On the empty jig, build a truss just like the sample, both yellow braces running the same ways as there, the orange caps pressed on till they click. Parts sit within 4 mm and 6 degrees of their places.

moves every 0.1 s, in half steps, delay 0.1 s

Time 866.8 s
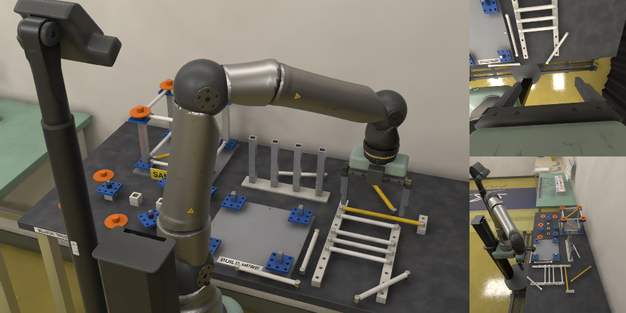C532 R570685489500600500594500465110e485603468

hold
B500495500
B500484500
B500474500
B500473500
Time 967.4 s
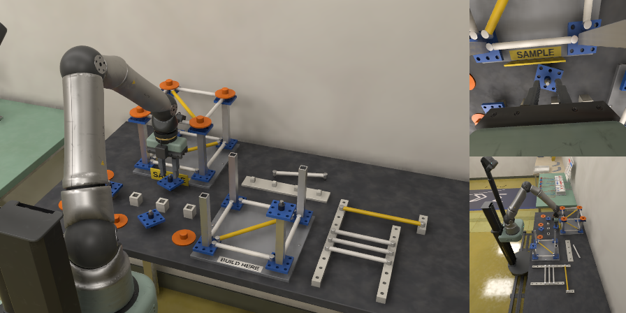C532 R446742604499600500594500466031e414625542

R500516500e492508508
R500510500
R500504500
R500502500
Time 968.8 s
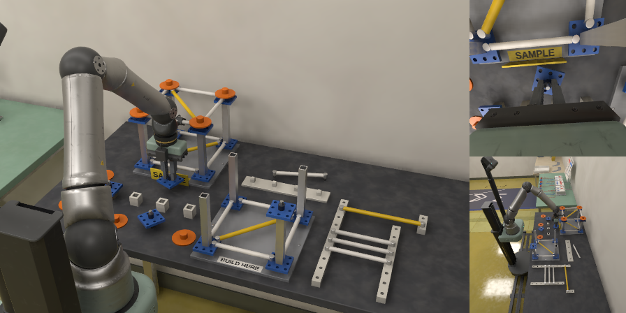C532 R446743604500600501594500466015e413626543

R515408495500494500500
R526402489498494501500
R538406483498494501500
R548412481500492500500
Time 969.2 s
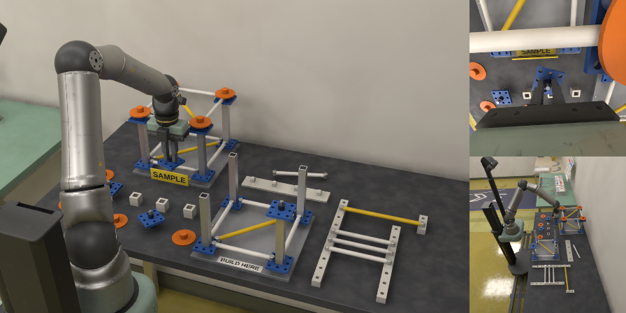C532 R450724602500600500595501469015e414618533

R559422474499492498500
R568430470499492498500
R576438469500490500500e523488479
R581446466500490500500e524492485
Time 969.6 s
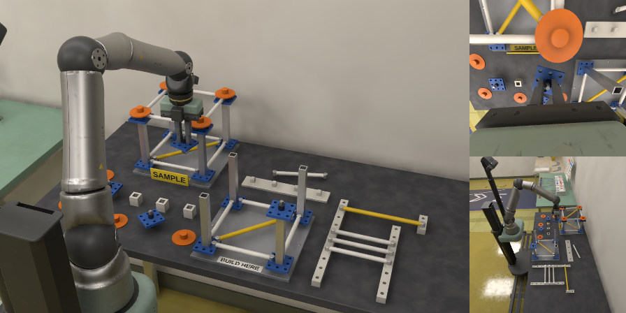C532 R462706597500600500597500475015e420613524

R584456463500490500500e528496490
R590462461500490500500
R592468462500490500500
R592474462500490500500
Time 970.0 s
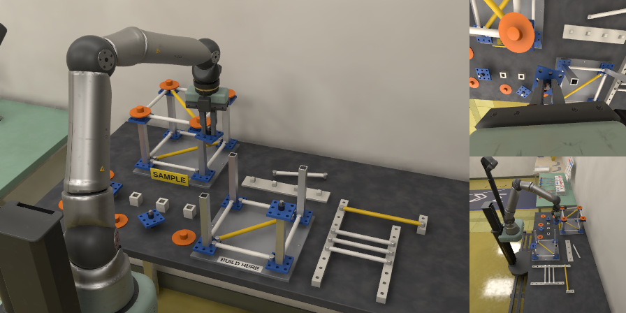C532 R481695589500600501598500483015e426612521

R592478462500490500500
R594480461500490500500
R594484461499492498500
R596486460499492498500
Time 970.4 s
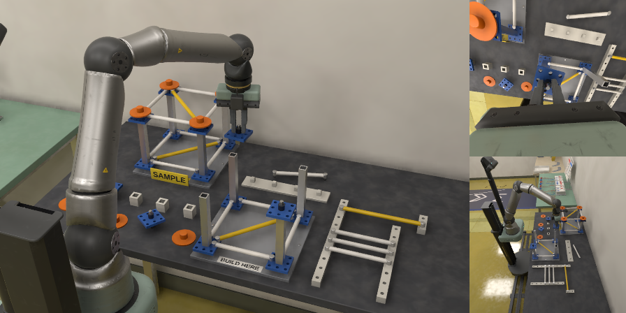C532 R502690580499600500600501491015e435613522

R595488458500492500500
R595492458500492500500
R593500459502492499500e554526518
R592508462502494499500e556530517
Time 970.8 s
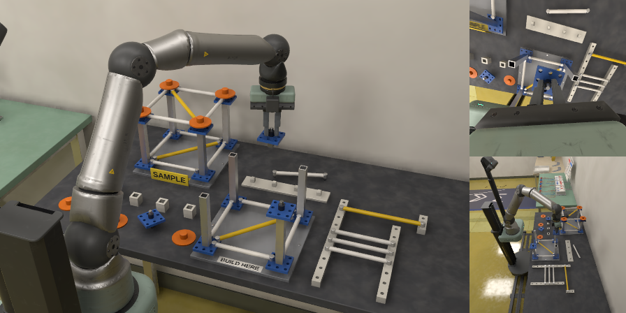C532 R524687571499600500600501497015e447618525

R578522468499494498500
R559536474
R531536486
R511528495
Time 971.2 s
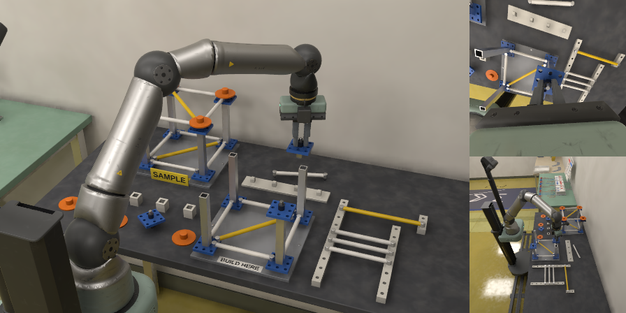C532 R541692563499600500600501501015e458624528

R500516500
hold
hold
hold
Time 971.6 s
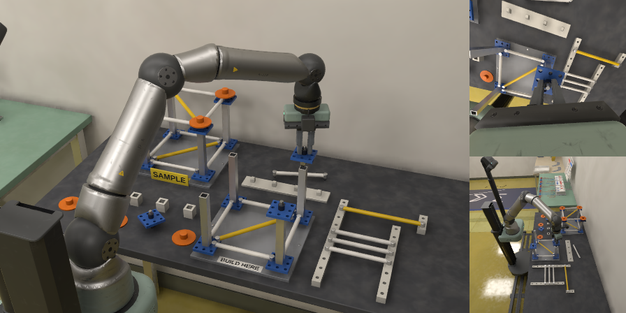C532 R542696563500600500600500501015e459625529

R500500500
R499504498500498500500
R499512498
R500518500
R498522501
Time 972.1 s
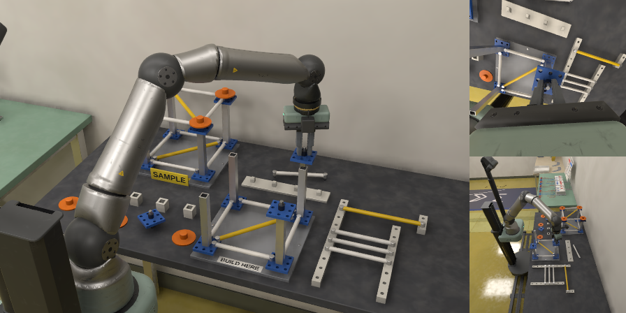C532 R542697562500600500600500502015e459625529

R498524501
R500522500
R500520500
R500516500
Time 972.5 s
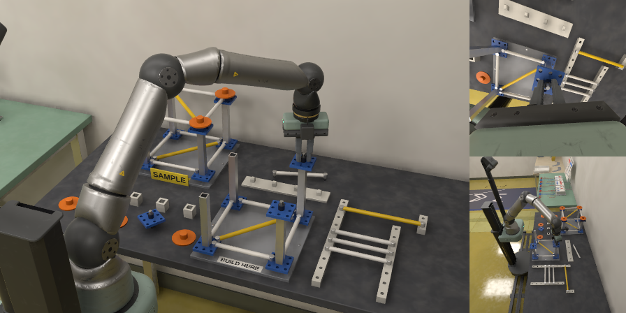C532 R542703563500600500600500502015e459626530

R500512500
hold
hold
hold
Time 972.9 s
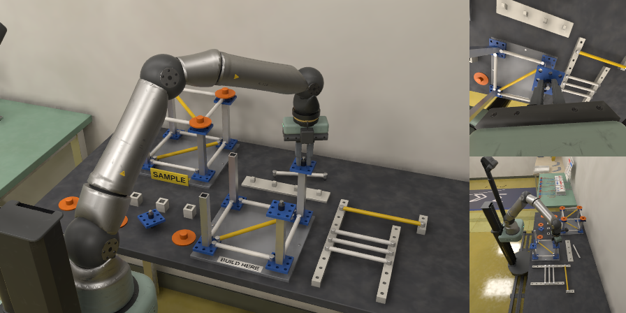C532 R542705563500600501600500502015e460626530

R500502500500500500516
hold
hold
hold
hold
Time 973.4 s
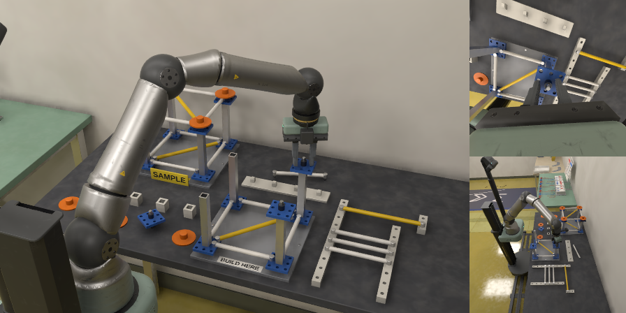C532 R542705563500600501600500502031e460626530

hold
R500488500
R499474498
R495460498
R485456500
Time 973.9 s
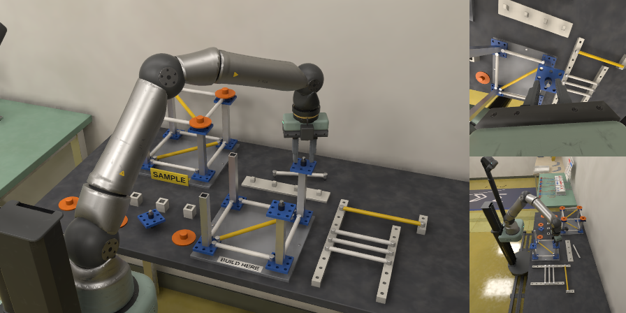C532 R542701562500600500600500502031e459625529

R456470500501502502500
R427490497
R407506497500502500500
R399516499e428462470
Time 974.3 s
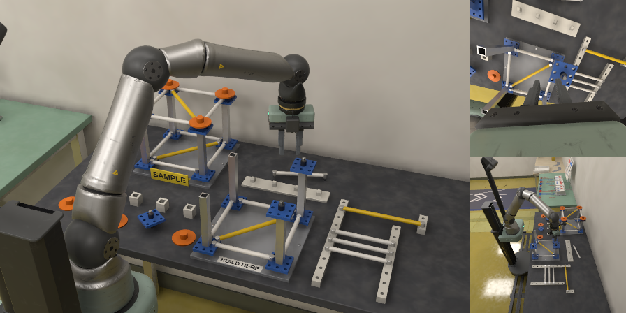C532 R530696562500600501600500501031e452619525

R397520499500502500500
R396522498498504501500
R397524495
R398526497500502500500
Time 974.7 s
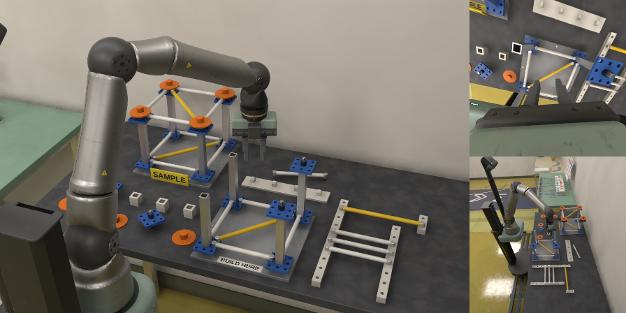C532 R507701562500600501600500499031e437611517

R398524497500504500500
R398522497
R397524499499504503500
R397524499
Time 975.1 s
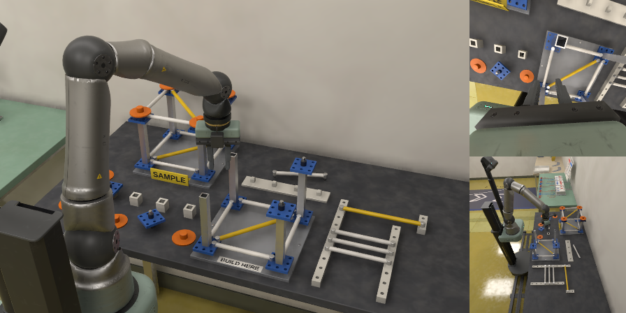C532 R484707561500600501600500496031e428606505

R398524497500502500500
R398524497500504500500
R399528499
R401534498498502501500
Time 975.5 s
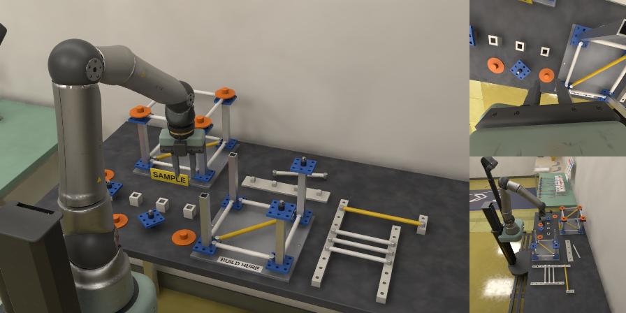C532 R461712561500600501600500493031e425604495

R405542498500502500500
R414552498501502502500
R434564499
R458568499500502500500
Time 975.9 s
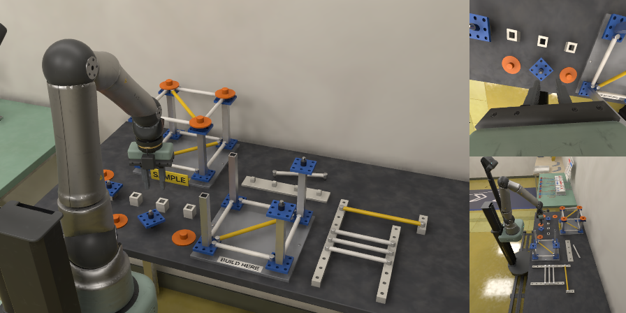C532 R441723560500600500600500492031e422603494

R480554500
R494532501
R499516498501500502500
R502504499
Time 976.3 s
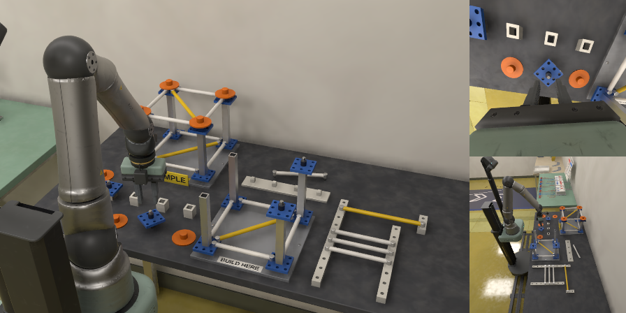C532 R437733560500600500600500491031e419605504

hold
hold
R501510502
R503520501
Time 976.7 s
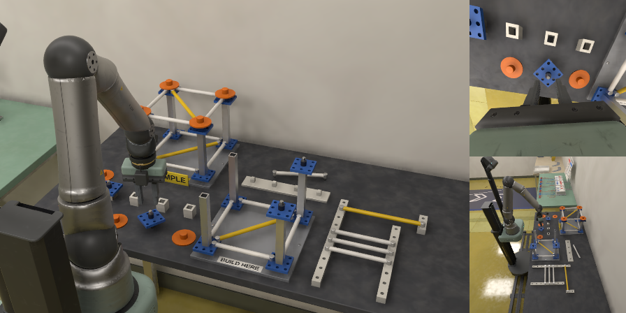C532 R437734560500600501600500491031e420605504

R503530501498500501500e489510535
R500536500
R500536500
R502530499
